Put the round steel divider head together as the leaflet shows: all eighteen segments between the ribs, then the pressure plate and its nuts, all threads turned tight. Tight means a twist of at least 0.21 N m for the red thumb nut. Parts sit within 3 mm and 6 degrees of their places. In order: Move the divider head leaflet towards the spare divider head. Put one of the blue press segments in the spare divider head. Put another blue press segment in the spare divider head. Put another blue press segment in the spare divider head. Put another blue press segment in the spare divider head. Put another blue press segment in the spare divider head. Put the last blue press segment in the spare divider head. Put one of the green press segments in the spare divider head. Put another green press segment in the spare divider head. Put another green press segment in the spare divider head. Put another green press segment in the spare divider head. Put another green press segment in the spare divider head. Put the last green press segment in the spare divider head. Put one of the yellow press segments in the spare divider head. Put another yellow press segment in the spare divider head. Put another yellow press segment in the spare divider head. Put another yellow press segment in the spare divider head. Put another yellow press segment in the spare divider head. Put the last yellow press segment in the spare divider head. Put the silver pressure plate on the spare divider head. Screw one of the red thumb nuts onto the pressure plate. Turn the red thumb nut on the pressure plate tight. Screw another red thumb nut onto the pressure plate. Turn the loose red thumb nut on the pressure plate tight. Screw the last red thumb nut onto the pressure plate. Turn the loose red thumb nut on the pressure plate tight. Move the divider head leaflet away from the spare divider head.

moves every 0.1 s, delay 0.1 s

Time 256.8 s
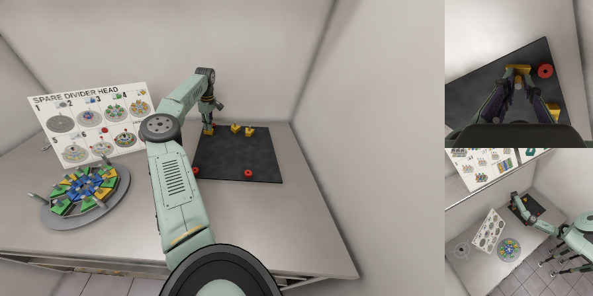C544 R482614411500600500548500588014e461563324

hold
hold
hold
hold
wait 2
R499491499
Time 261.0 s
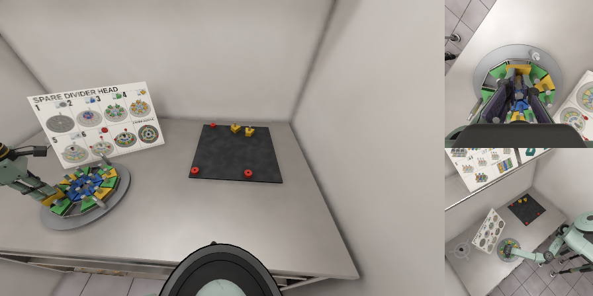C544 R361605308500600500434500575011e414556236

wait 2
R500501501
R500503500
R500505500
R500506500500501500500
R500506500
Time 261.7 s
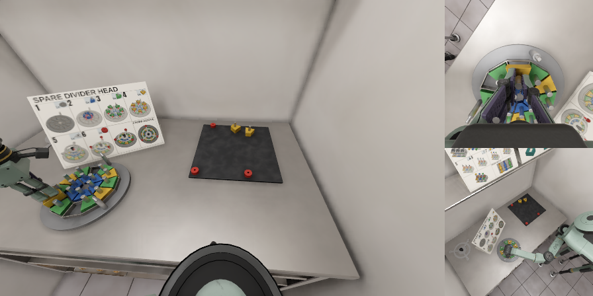C544 R361607308500600500434500575011e414557235

R500506500
R500505500
R500505500
R500505500
R500506501
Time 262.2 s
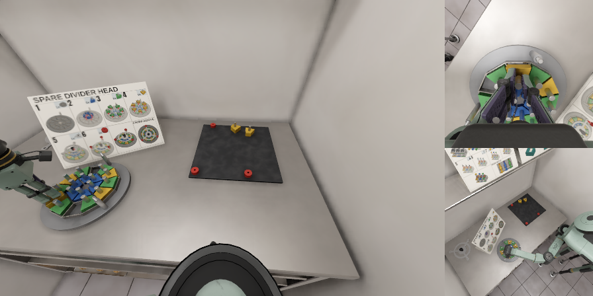C544 R361610308500600500435500576011e413558235

R500505501
R500504501
R500504501
R500503501
R500502501500500500510
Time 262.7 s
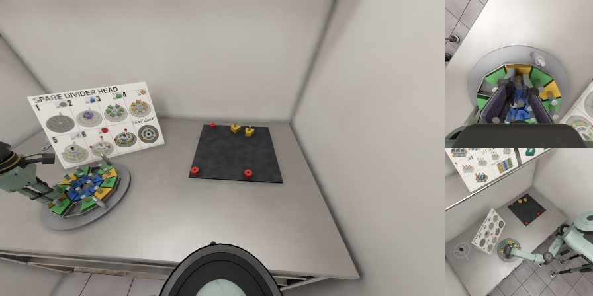C544 R361612308500600500434500576011e413560235

R500501501500500500509
hold
R500500499
hold
hold
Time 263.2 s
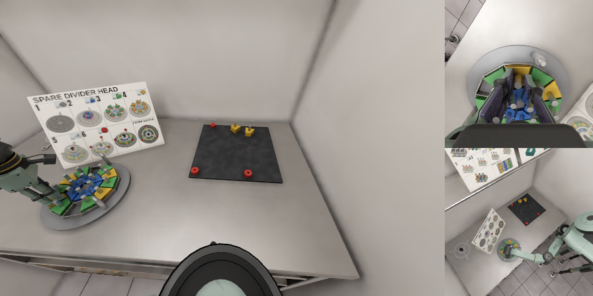C544 R361613308500600500435500576020e413560235

hold
R500490500
R502480502
R514471510
R527472519500501500500
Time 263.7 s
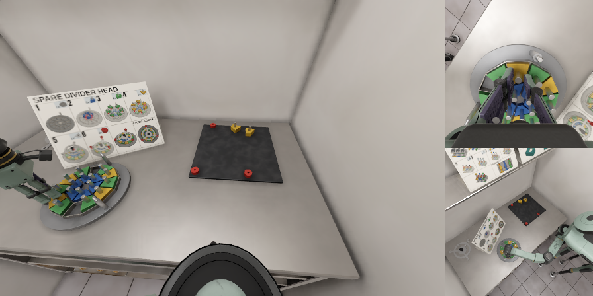C544 R362607309500600500434500575020e413558235

R538479527
R545489530500502500500
R548496532
R547499533500502499500
R548500534500502499500
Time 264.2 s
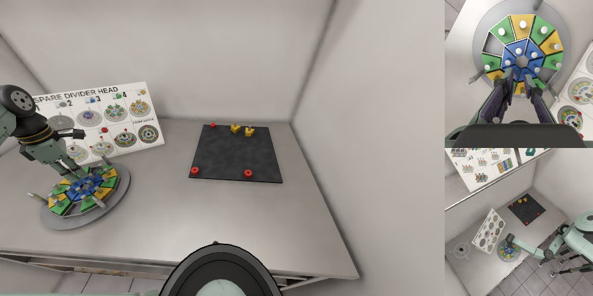C544 R383600324499600500436500577020e415552239

R548501533500502499500e503492519
R547500532500502499500e503493521
R548500533500503499500
R546500532500503500500
R547500532501503500500
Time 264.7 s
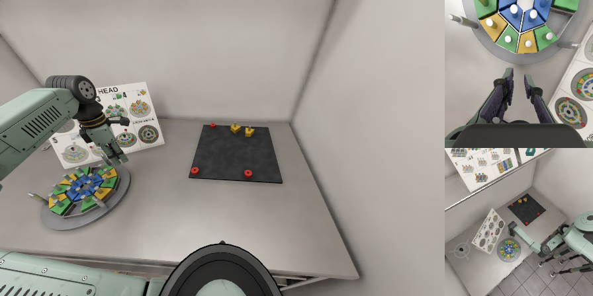C544 R408600342500600499440500580020e416549251

R546500532
R548500533500503499500
R548500533500503500500
R547500533500503500500
R547500533501503500500
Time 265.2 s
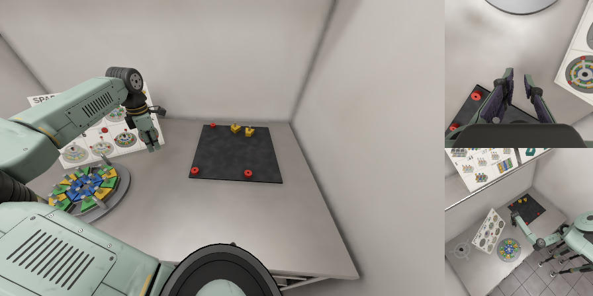C544 R433600359499600500444500583020e420547268

R547500533501503499500
R547500532500503500500
R547500532500503500500
R548500533501503500500
R546500532501502500500
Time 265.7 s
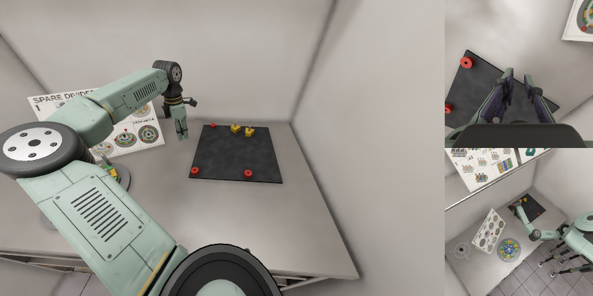C544 R458600376500600499449500586020e430547289

R547500532501502500500
R547500532501503500500
R548500533
R547501533500502500500
R546501532501502500500
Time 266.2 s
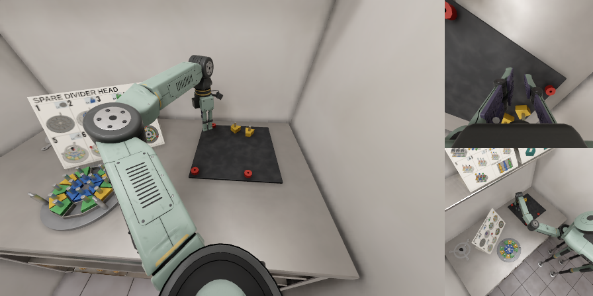C544 R483600394500600499452500588020e447549309

R548502533501503500500
R547502533
R545504532501502500500
R542506529
R534508524501501500500
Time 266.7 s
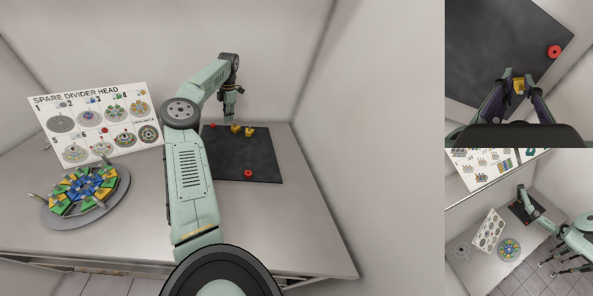C544 R508601411500600499456501590020e474554326

R523508517
R513508511
R504506505
R501502502
hold
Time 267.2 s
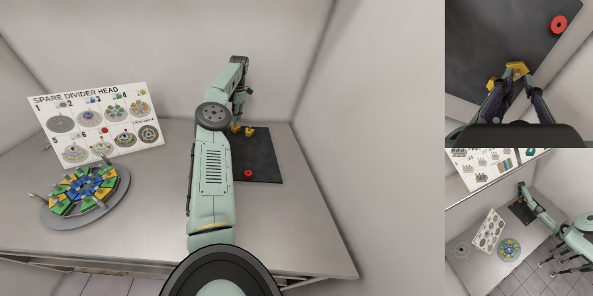C544 R517605417500600499456501590020e493559332

hold
R500508500
R500516500
R500519500
R500516500
R500512500
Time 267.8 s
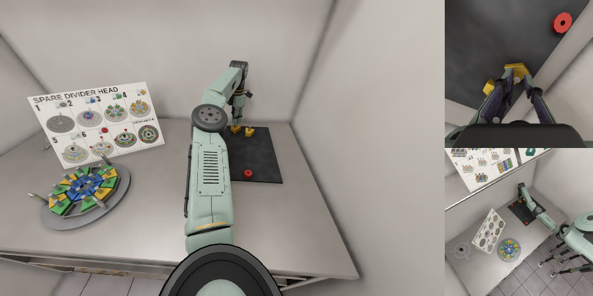C544 R517610417500600500456500590020e490561332

R500508500
R500504499
hold
R500500500
R501500500500500500486
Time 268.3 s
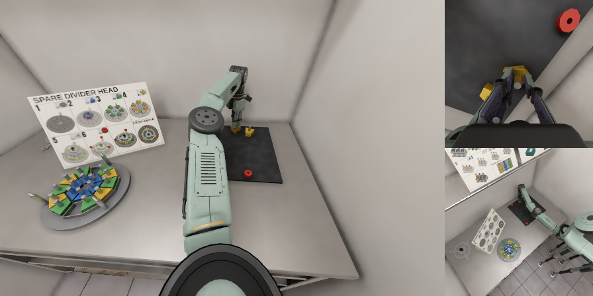C544 R517614417500600500456500590020e488562332

hold
R500500500
hold
hold
hold
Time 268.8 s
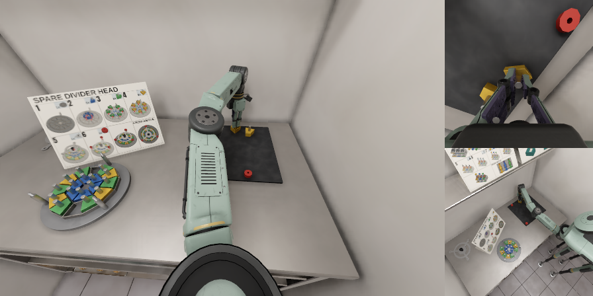C544 R517614417500600500456500590011e488562332

hold
hold
R499491499
R496481497
R487469490500501500500
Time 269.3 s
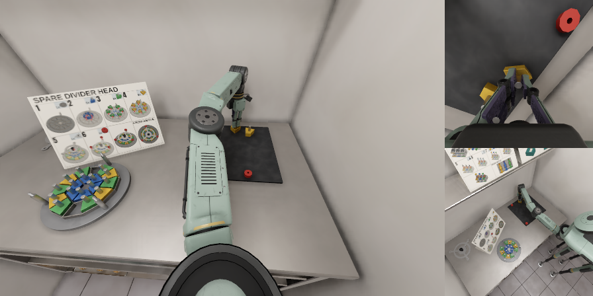C544 R517613417500600500456500590010e488562332

R477464482500502500500
R467468473500503500500
R462477468499504499500
R458485465499504499500
R456489464499505500500
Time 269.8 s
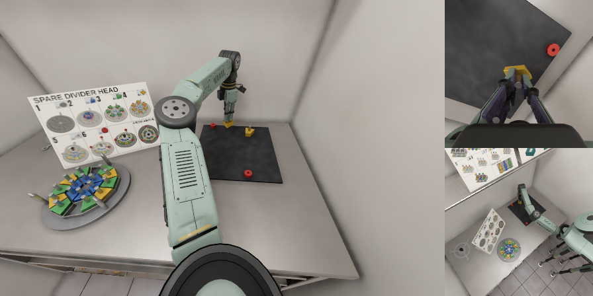C544 R504598406500600501460499592010e469552324

R456493463499505500500e453487467
R457496464499505500500
R456499464499506500500
R455500463499507500500
R456500463498507499500
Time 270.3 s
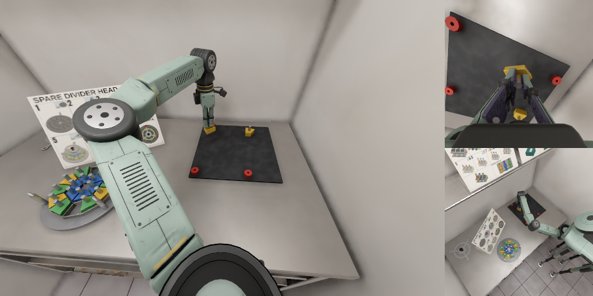C544 R481594387499600501469499595010e444545305

R455500463499507499500
R455500463499507500500
R456500464499507500500
R456500463499507500500
R456501464499507500500
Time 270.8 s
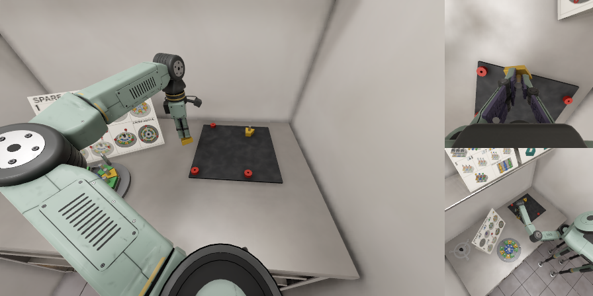C544 R458594368500600501481499598010e427546283

R456500464499507500500
R455500463499507500500
R456500464499507500500
R456500464499507500500
R456500464500507500500
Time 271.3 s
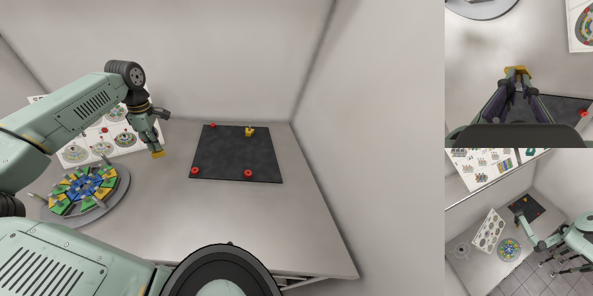C544 R435594349500600500494500600010e418549261

R457500464500507500500
R456500463499507501500
R456500464499506501500e499503466
R456500464499506500500
R456500463500505500500
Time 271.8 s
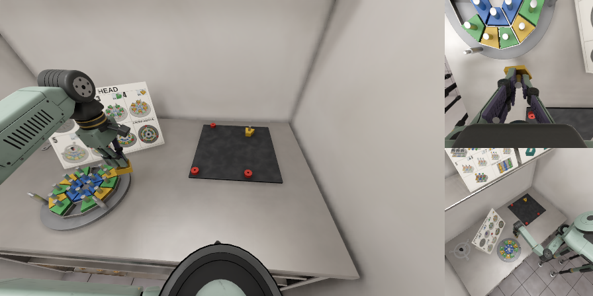C544 R412595329500600500506500600010e415553241

R456500464500505500500
R456500464500505501500
R457502464499504501500
R459506466499504500500e506495479
R469516475e505495484
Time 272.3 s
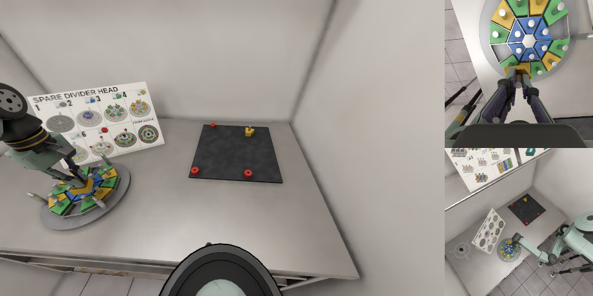C544 R389595310500600500516500599010e415556226

R481523485500501501500
R492524494
R498518499
R500509500500500500500
hold
